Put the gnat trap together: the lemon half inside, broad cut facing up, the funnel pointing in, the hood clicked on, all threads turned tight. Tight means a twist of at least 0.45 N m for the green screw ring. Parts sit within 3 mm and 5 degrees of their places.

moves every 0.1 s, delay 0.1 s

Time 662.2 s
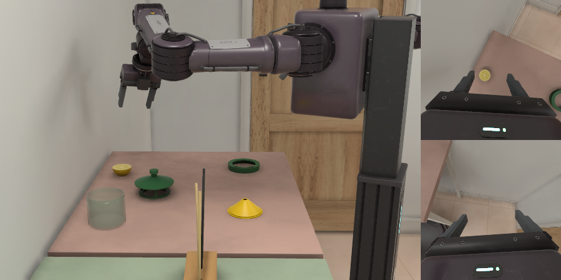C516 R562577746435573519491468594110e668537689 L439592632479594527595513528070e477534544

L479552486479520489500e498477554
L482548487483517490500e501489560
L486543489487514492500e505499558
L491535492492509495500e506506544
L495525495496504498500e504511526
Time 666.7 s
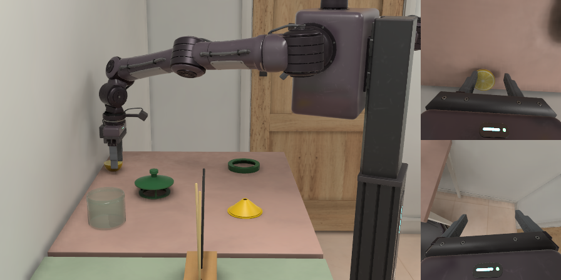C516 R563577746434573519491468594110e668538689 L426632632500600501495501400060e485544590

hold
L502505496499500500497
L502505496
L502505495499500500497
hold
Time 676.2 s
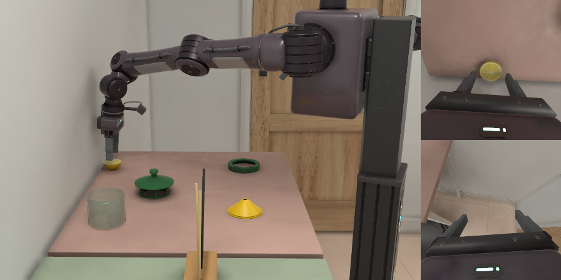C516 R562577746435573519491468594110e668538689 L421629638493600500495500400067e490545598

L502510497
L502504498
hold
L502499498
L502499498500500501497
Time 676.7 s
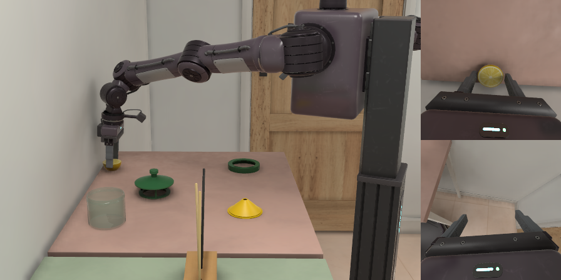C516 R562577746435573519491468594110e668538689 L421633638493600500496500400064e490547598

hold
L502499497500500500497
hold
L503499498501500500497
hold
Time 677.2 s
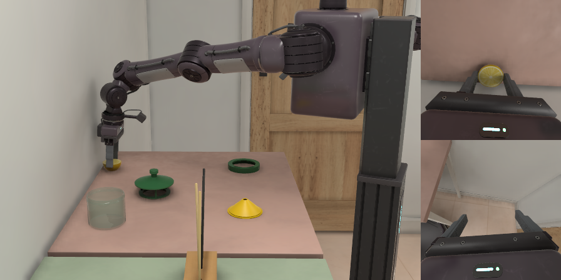C516 R562577746435573519491468594110e668538689 L421633638492600500496499400057e490547598

L502499497500500500500
L502499497500500500497
L502499498
hold
hold
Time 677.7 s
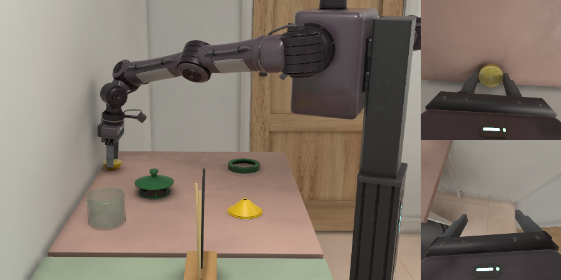C516 R562577746435573519491468594110e668538689 L421633638492600500496500400055e490547598

L504486492500502500500e488484485
L506471487499505500500e477465468
L508469479500509500500
L513479471500513499500
L515484469499515499500
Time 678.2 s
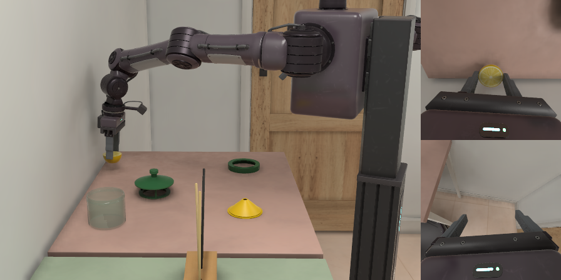C516 R562577746435573519491468594110e668538689 L423623631492600500486499401055e480533578

L517487465498518499500
L521488454498524499500
L524489445499528498500
L525490441499529498500e506483441
L523490441498530498500e512483445
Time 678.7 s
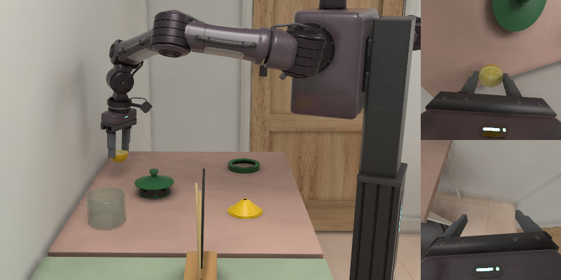C516 R562577746435573519491468594110e668538689 L433616607494600501445497416055e479523545

L520489441498531498500
L515489441498533498500
L508489440498535498500
L501488439498538498500
L495487439499540498500
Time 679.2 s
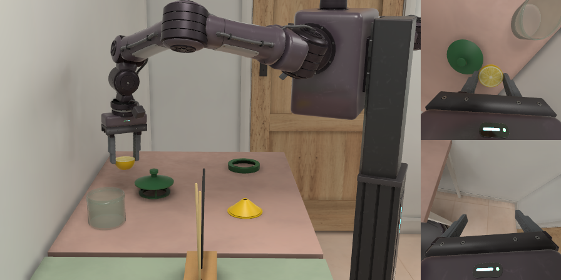C516 R562577746435573519491468594110e668538689 L441610575497600500406497465055e489519518

L491487440499540498500
L490488442499540499500
L490492450499536499500
L493502464499525499500
L496507480499515500500
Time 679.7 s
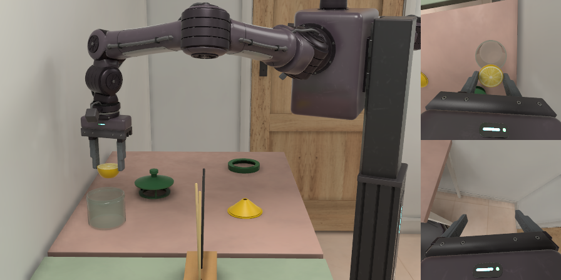C516 R562577746435573519491468594110e668538689 L436605545500600501406500534055e497521507

L499504492
hold
L501499500
hold
hold
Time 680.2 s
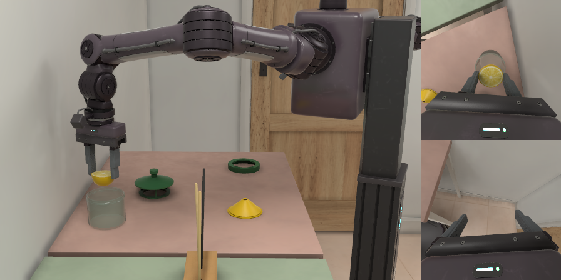C516 R562577746435573519491468594110e668538689 L435607541500600500409500542055e497521506

hold
hold
L501499501
hold
L501499501
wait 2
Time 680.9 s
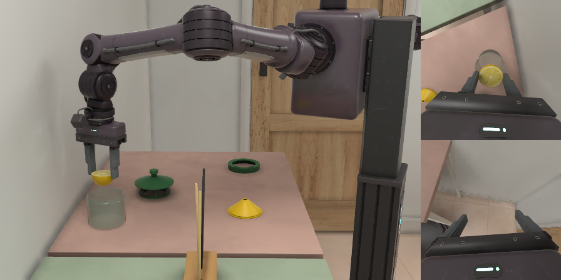C516 R562577746435573519491468594110e668538689 L435607542500600500409500542055e497521507

hold
L502511499
L503523499
L502526498
L501523499
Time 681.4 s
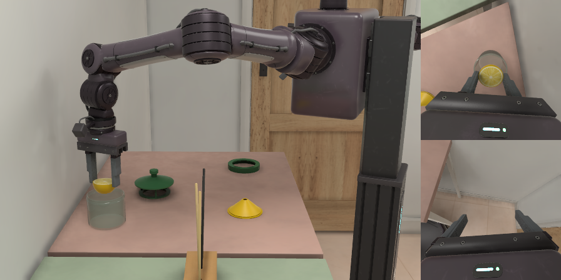C516 R562577746435573519491468594110e668538689 L435614542500600500409500542055e497523507

L501521499e496511502
L502518500e496512502
L501515500e497507502
L501510500e497503503
L501505499e498502502
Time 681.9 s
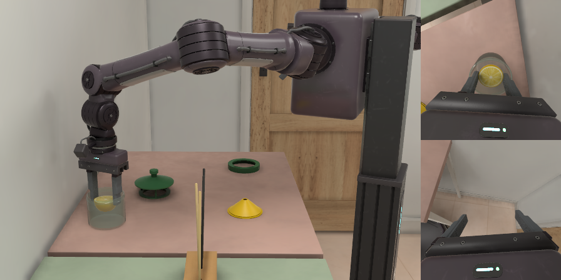C516 R562577746435573519491468594110e668538689 L435625541500600500409500542055e495528508

Le499501501
hold
hold
L501499500500500500505
hold
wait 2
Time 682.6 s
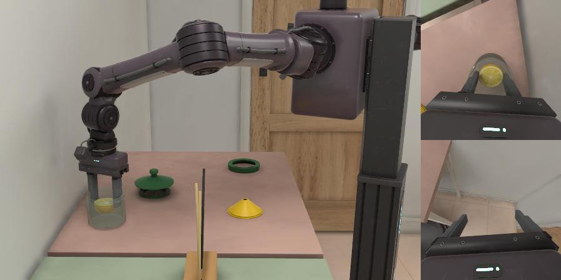C516 R562577746435573519491468594110e668538689 L435626541500600500409500542058e495528508

hold
hold
L501499500500500500497
L501499500500500500496
hold
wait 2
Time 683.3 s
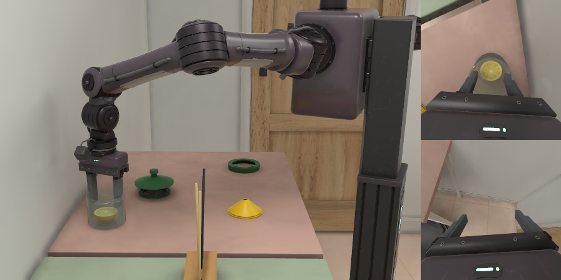C516 R562577746435573519491468594110e668538689 L435625542500600500409500542056e495528508

L501500499500500500497
hold
hold
L501499500
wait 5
L501499499500500500469
hold
hold
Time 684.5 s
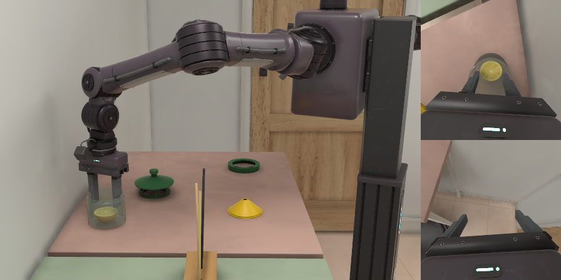C516 R562577746435573519491468594110e668538689 L435625541500600500409500542053e495528508

hold
hold
hold
hold
hold
L500503499
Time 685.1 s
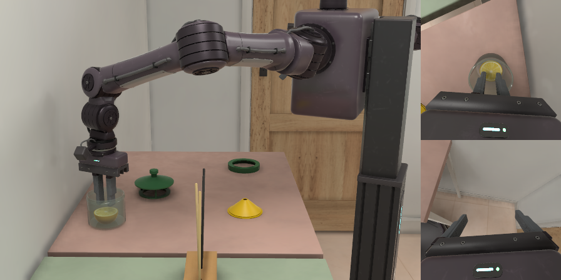C516 R562577746435573519491468594110e668538689 L435625541500600500409500542022e495528508

L500509498e498508501
L500511497e498510501
L501509497
L501505500
L502501502
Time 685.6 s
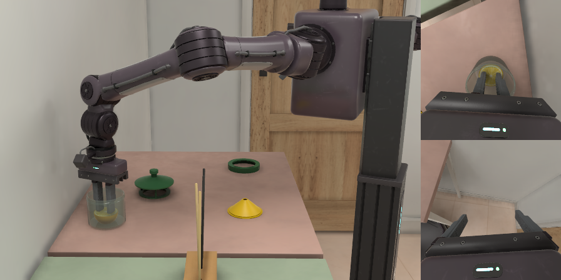C516 R562577746435573519491468594110e668538689 L435630540500600500409500542022e494531508

hold
L502500502
hold
L501499501
L501497500
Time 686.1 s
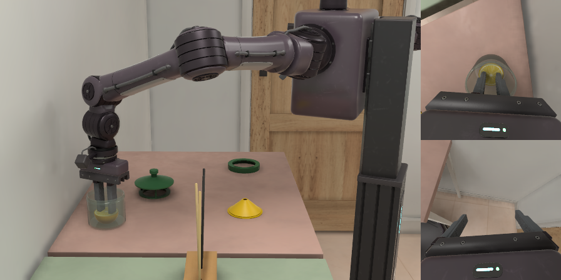C516 R562577746435573519491468594110e668538689 L435630541500600500409500542022e494531508

L501494500
L501491499
L500488498
L500489498
hold
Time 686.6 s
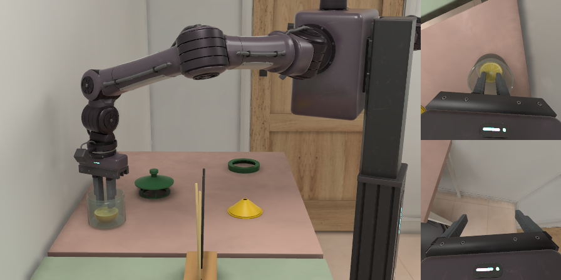C516 R562577746435573519491468594110e668538689 L435626541500600500409500542022e495530507

hold
hold
hold
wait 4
L501485500
L501470501500501501500
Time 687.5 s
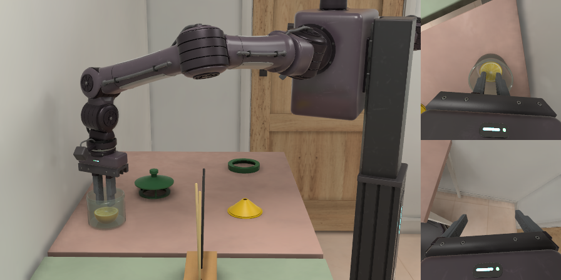C516 R562577746435573519491468594110e668538689 L435623541500600500409500542022e495530507

L501463505501505502500
L502463511503510503500
L502471525506521507500
L502481538508532511500
L502488545508537513500e508499492
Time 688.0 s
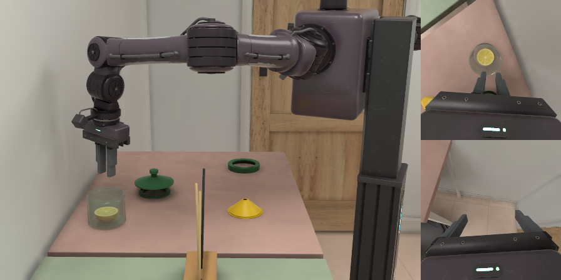C516 R562577746435573519491468594110e668538689 L436607552491599510428487568022e500528502

L502491547507538515500
L503493548506538518500
L503494547505538520500
L503493547503537522500
L502492547502536524500
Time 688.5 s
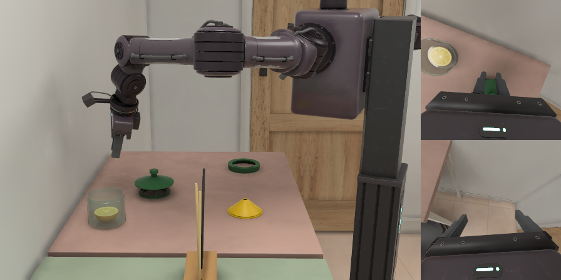C516 R562577746435573519491468594110e668537689 L437603578472591532499466594022e503529499

L502492547501534526500
L503492547499533528500e497498503
L503492546497531529500
L503492542497528528500
L503494533497522522500
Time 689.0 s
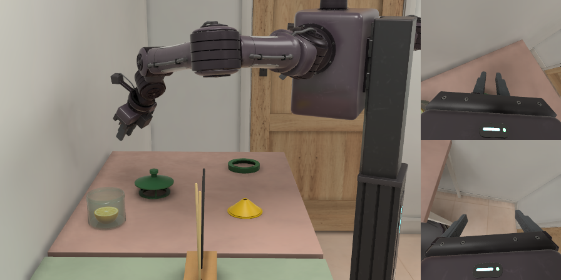C516 R562577746435573519491468594110e668538689 L438598604456573552566487574022e500529502

L502496522498515516500e494505505
L501498511499507509500
hold
hold
hold
hold
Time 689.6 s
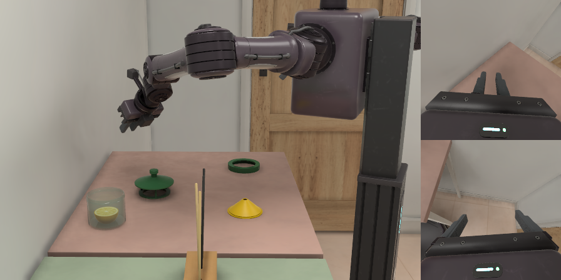C516 R562577746435573519491468594110e668538689 L438597610452567557577500564022e499530503

hold
L500500499
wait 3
B498500504
B492500515
L501499498 B483499531
B474498546
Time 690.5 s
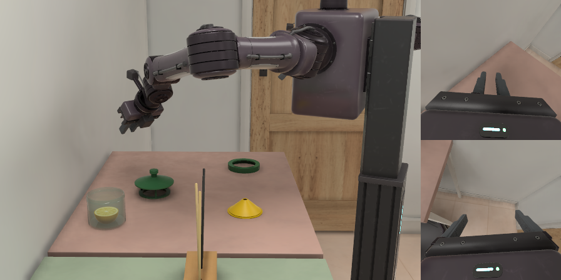C516 R559577745434574517488468594110e667538691 L439598605451567555575500567022e507530497

B468497557
B464496564
B462496568
B462496568
B465496563
